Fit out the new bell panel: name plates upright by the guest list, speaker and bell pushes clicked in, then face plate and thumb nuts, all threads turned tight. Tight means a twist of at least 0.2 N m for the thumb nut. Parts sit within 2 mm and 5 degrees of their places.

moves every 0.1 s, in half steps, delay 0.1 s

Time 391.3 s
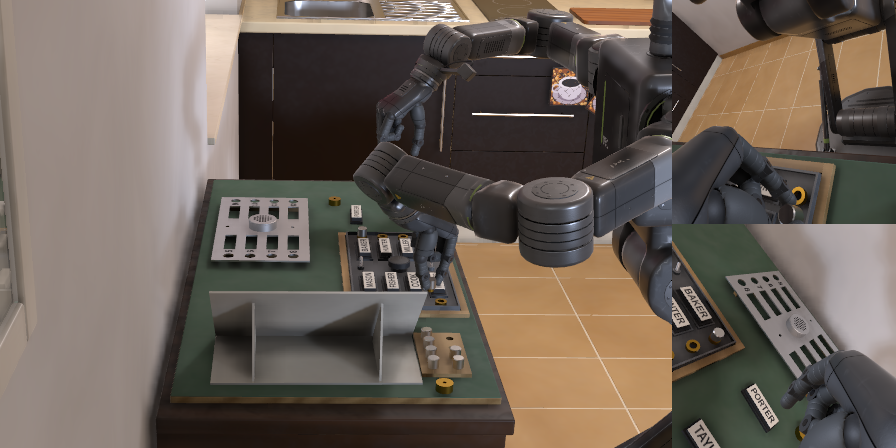C522 R533664764500600500411499454035t515512625i515581626m506544574r490540566l479539559e612618828 L540680655500600500427500432005t515469624i516443626m506456566r490459558l479460553e571628584

L470498635502496502500i502513496m500499498r499499498e438506601
L470498635502496500500e444504607
L470498635500496500500e449502617
L471498633500496502500e459500622
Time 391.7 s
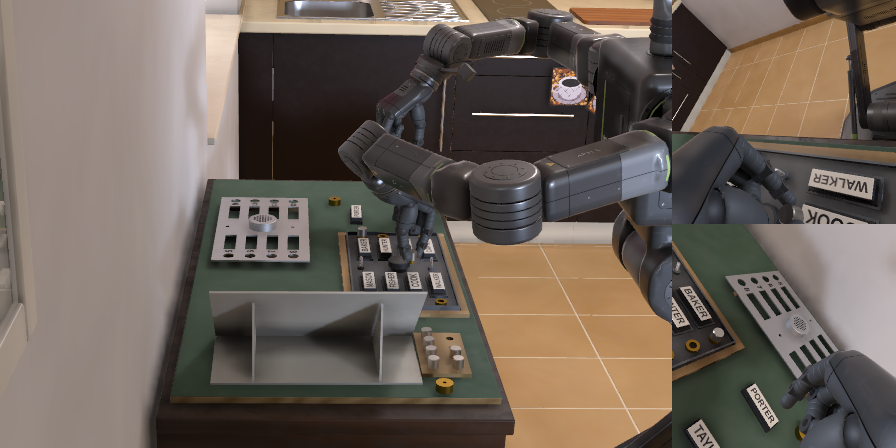C522 R533664764500600500411500454035t515512625i515581626m506544574r490540566l479539559e612618828 L535680682500600500428500430005t515469624i516443626m506455564r490458556l478459552e558629605

L471498633502496502500e469498626
L469500630502496502500
L471506625
L474512615500496502500
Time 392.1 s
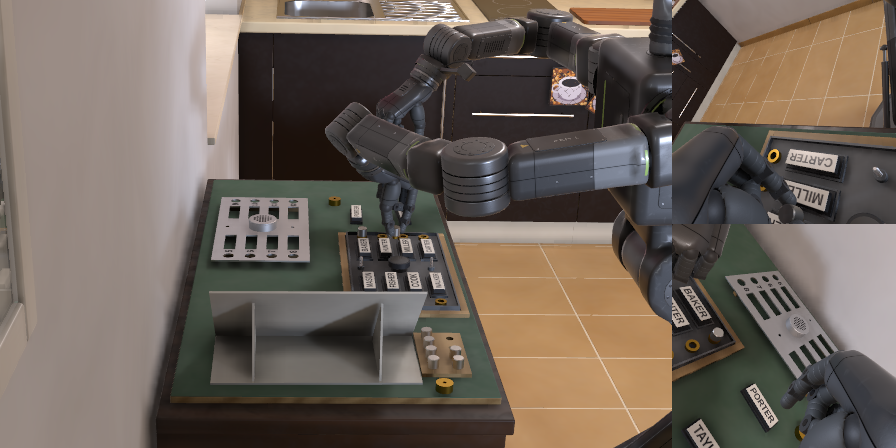C522 R533664764500600500411499454035t515512625i515581626m506544574r490540566l479539559e612618828 L529681709501600500430500428005t515469624i516443626m506455564r490458556l478459552e552629630

L481520583
L490524543
L495522512
L500516500
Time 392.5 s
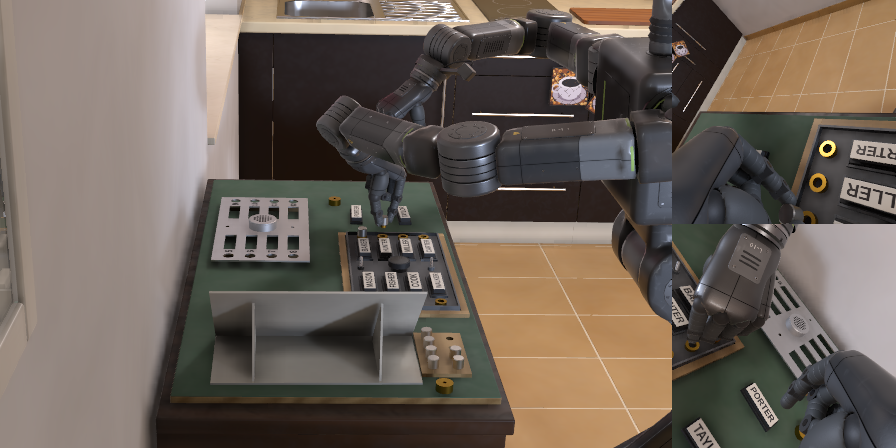C522 R533664764500600500411499454035t515512625i515581626m506544574r490540566l479539559e612618828 L525684727501600499432500427005t515469624i516443626m506455564r490458556l478459552e553631652

L500506498
hold
hold
L502498498
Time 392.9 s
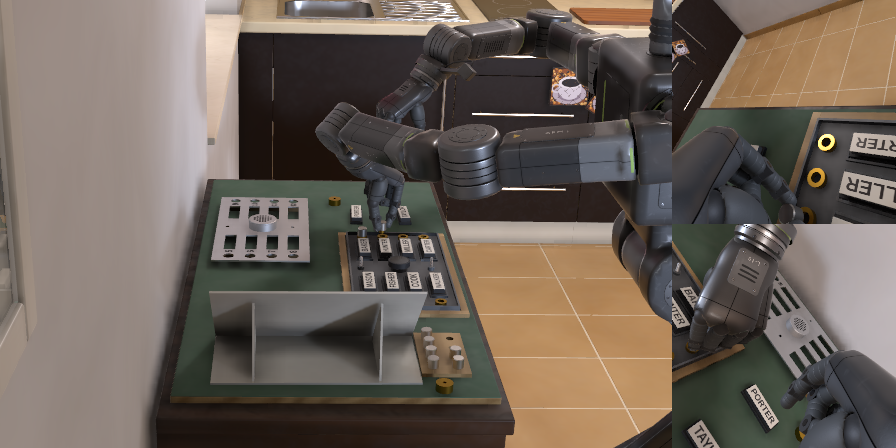C522 R533664763499600500411499454035t515512625i515581626m506544574r490540566l479539559e612618828 L525687727500600500432500427005t515469624i516443626m506455564r490458556l478459552e554632653

hold
hold
hold
L504498496
hold
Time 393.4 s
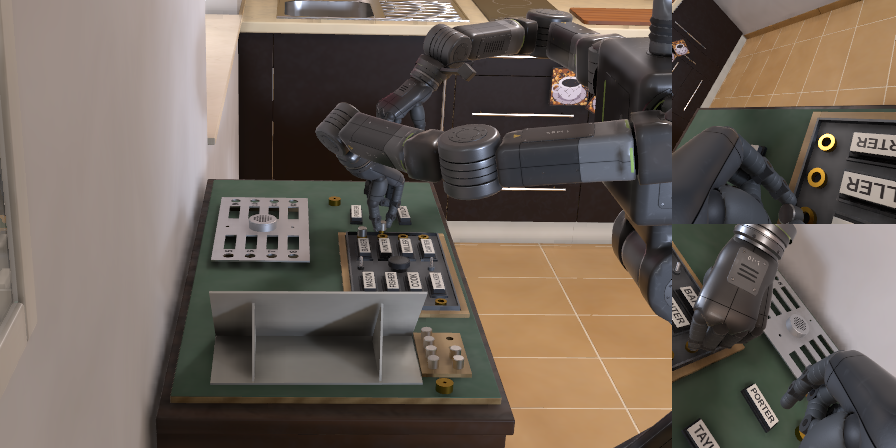C522 R533664764500600500411499454035t515512625i515581626m506544574r490540566l479539559e612618828 L525687727500600500432500427005t515469624i516443626m506455564r490458556l478459552e554632653

hold
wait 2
L502500496504500500500
L504502496
L504506494504500502500
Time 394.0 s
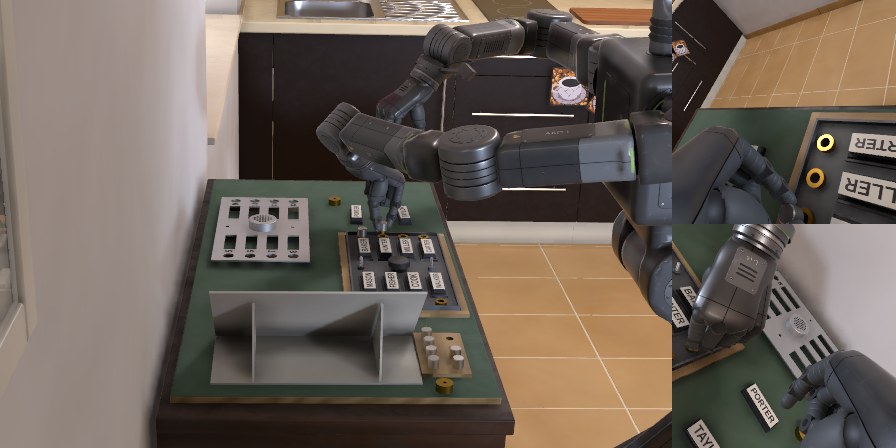C522 R533664764500600500411499454035t515512625i515581626m506544574r490540566l479539559e612618828 L525687727500600500432500427005t515469624i516443626m506455564r490458556l478459552e553632652

L504506498
L502508498e500498502
L502506498
hold
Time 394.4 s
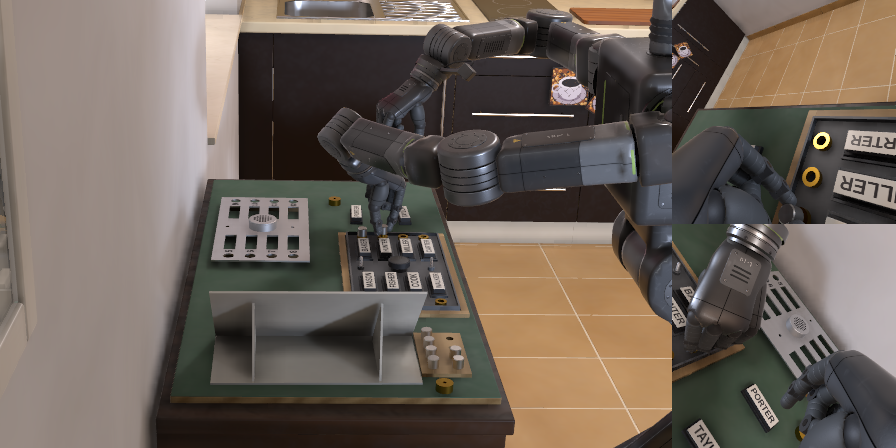C522 R533664764500600500411499454035t515512625i515581626m506544574r490540566l479539559e612618828 L526689727499600502432501427005t515469624i516443626m506455564r490458556l478459552e553633650

hold
L502498498
hold
hold
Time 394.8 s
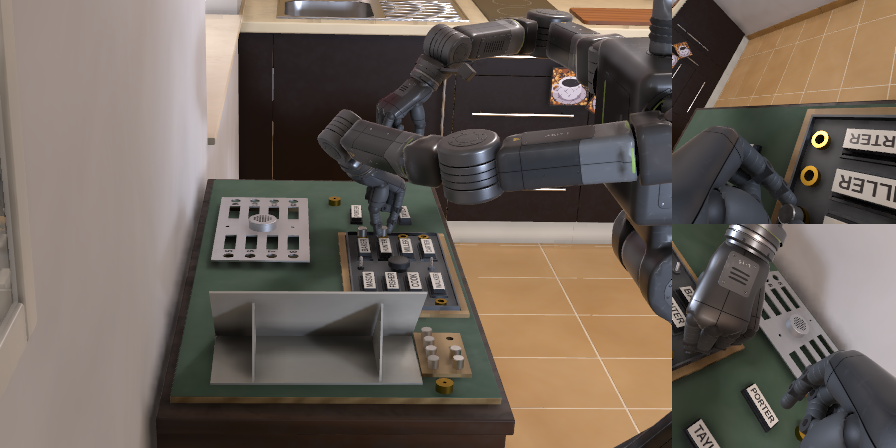C522 R533664764500600500411499454035t515512625i515581626m506544574r490540566l479539559e612618828 L525689727499600502432501427005t515469624i516443626m506455564r490458556l478459552e553633650

Lt501494499i501507498r500499500
Lt500499500i500500501r500500499
Lt500501500i500499500r500501500
Lt500502500i500499500r500501500
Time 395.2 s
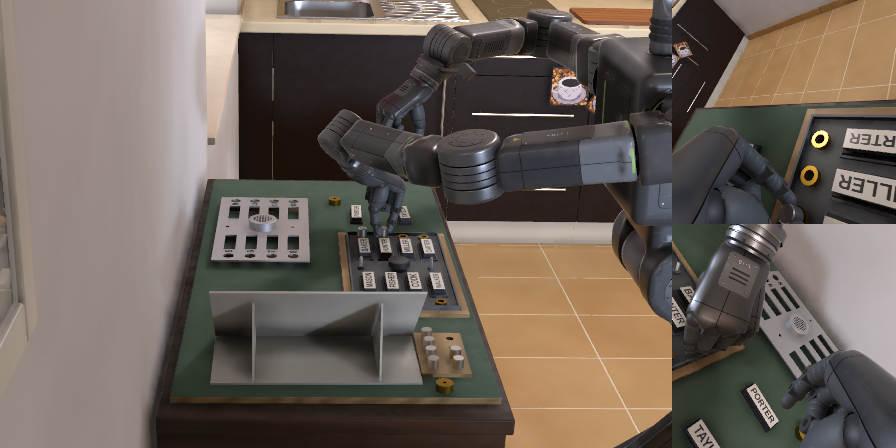C522 R533664764500600500411499454035t515512625i515581626m506544574r490540566l479539559e612618828 L525689727499600502432501427007t515470625i516441627m506455563r490458556l478459552e553633650

Lt500503500i500499499
Lt500502500i499496499r500499500
Lt501508500i499484498m500501504r500501502l500501502
Lt500512500i499479496m500500504r500501506l501503503
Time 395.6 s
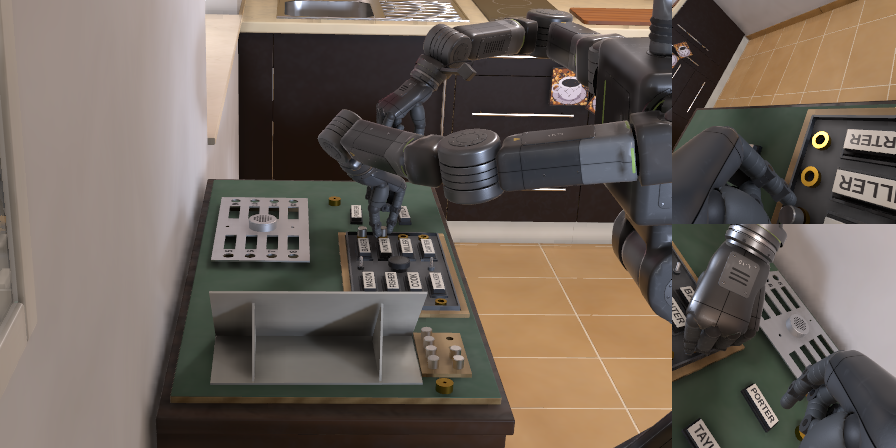C522 R533664764500600500411499454035t515512625i515581626m506544574r490540566l479539559e612618828 L526689727499600502432501427010t514473625i515441627m506455564r490459556l478459552e553633650

Lt501509499i500485498m500500505r500501505l500502505
Lt500503500i500495500m500500502l500500504
Lt500498500m500500505r500500502l500500503
Lt500498500i500502501m500501505r500500502
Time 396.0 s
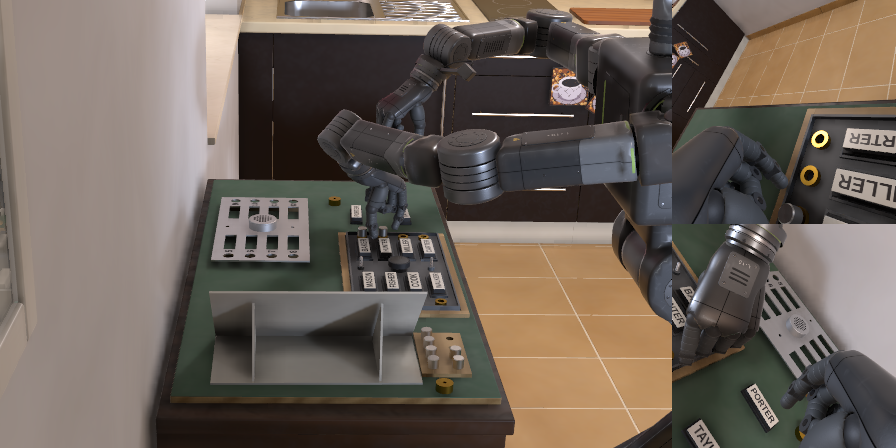C522 R533664764500600500411499454035t515512625i515581626m506544574r490540566l479539559e612618828 L525689727499600502432501427027t515482624i515424625m506456569r490460562l478461557e553633650

L500488496m500501505r500500502l501500502
L498472494r500500502
L487466485m500500501r500500502l501500502
L473472472498500498500r500500502l500500501
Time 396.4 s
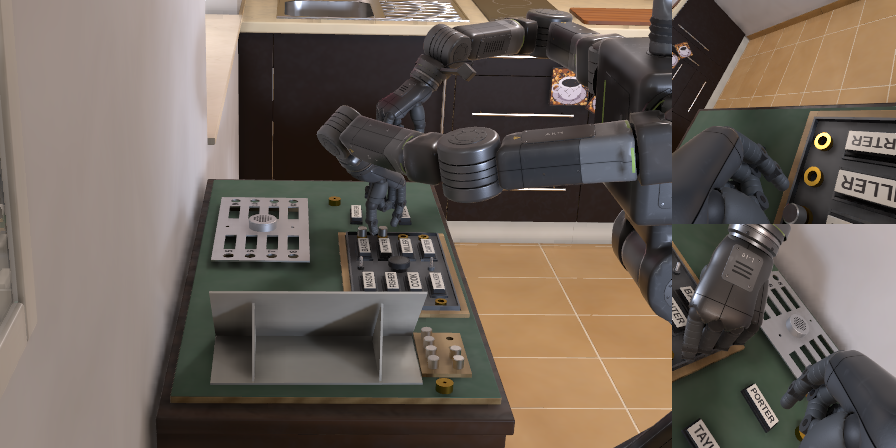C522 R533664764500600500411499454035t515512625i515581626m506544574r490540566l479539559e612618828 L525687726499600502432501427024t515480624i515426625m506457574r490460564l479461559e553632650

L470492468496500498500
L477510479
L489524489
L496530494
